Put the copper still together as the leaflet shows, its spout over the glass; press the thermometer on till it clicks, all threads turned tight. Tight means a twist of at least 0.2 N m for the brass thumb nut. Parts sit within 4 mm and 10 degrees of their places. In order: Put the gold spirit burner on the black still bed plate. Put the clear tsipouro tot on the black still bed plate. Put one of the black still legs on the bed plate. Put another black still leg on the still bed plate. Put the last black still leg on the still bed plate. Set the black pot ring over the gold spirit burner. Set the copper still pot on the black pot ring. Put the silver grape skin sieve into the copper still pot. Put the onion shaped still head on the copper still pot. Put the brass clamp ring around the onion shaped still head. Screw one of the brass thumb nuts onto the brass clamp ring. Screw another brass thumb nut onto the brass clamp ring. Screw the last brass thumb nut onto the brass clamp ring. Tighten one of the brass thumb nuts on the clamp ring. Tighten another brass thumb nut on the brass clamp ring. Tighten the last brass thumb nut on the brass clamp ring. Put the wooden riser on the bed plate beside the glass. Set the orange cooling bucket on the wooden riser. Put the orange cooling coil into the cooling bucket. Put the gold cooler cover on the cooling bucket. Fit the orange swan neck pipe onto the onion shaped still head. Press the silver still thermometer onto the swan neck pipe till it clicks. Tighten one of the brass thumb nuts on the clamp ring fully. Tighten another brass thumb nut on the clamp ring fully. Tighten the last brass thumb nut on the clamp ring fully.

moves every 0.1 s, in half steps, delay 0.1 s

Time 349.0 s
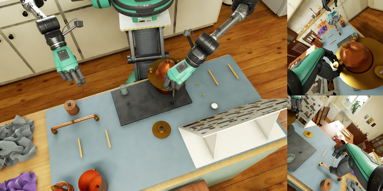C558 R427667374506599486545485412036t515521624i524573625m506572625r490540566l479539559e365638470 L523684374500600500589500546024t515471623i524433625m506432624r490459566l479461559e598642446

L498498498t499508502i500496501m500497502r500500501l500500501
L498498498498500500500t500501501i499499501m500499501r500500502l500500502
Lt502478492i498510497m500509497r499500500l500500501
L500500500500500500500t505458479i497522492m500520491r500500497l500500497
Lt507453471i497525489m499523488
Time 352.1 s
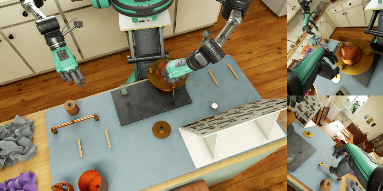C558 R427667374507599486545485412036t515521624i524573625m506572625r490540566l479539559e365638470 L522675374500600500599500484019t516467622i523434624m506434624r491460565l479461559e586641437

L500476500500464500500m500496501l500500501e526482519
L500478500500462500500
L500478502500462500500
L500476502500464500500
L500478502500464500500
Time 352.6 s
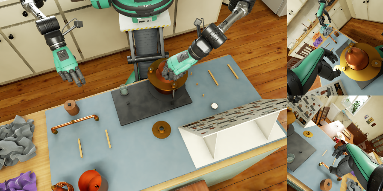C558 R427667374507599486545485412036t515521624i524573625m506572625r490540566l479539559e365638470 L522668374500600500598500518031t515476624i524430625m506430625r491460566l479461560e593637442

L500480502500462500500
L500482504500462500500
L502486508500464500500e520482522
L502490514500464500500e521478526
L504496520500464500500e523484526
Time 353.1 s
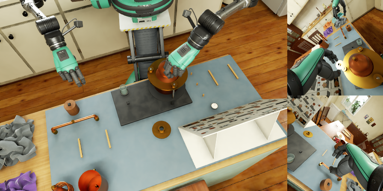C558 R427667374507599486545485412036t515521624i524573625m506572625r490540566l479539559e365638470 L522664375500600500586500551031t515476624i524430625m506430625r491460566l479461560e597633447

L506500522500464500500
L506500522500462500500
L504498520500462500500
L504500522500464500500
L504498522500464500500
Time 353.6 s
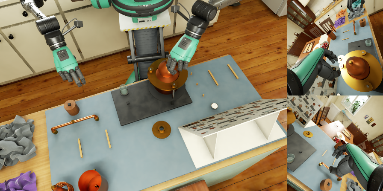C558 R427667374506599486545485412036t515521624i524573625m506572625r490540566l479539559e365638470 L524663381500600500563501577031t515476624i524430625m506430625r491460566l479461560e603630453

L504498522500462500500
L504500522500462500500
L504500520502462500500
L504500520502464500500e498482504
L504498522500464500500
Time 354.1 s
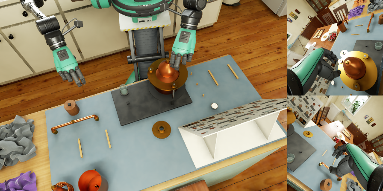C558 R427667374506599486545485412036t515521624i524573625m506572625r490540566l479539559e365638470 L525663387499600500532500595031t515476624i524430625m506430625r491460566l479461560e604627456

L504498522500462500500
L504500522502462500500
L504500522502464500500
L504500520500464500500
L504500520500464498500
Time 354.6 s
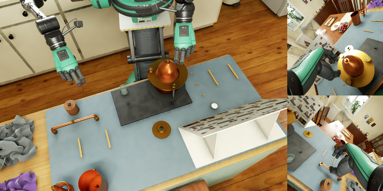C558 R427667374506599486545485412036t515521624i524573625m506572625r490540566l479539559e365638470 L526663393499600500498500600031t515476624i524430625m506430625r491460566l479461560e603623456

L504504520500464498500
L504508518500462500500
L504512516502462500500e480484484
L502514516502464500500
L502514514500464500500
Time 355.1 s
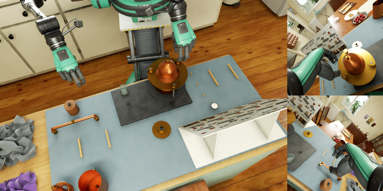C558 R427667374506599486545485412036t515521624i524573625m506572625r490540566l479539559e365638470 L527665398499600500463500593031t515476624i524430625m506430625r491460566l479461560e599620452

L502516514500464500500
L502516514502462500500
L504516516502462500500e474482485
L504516516500464500500e470464493
L502514514500464498500e468456495
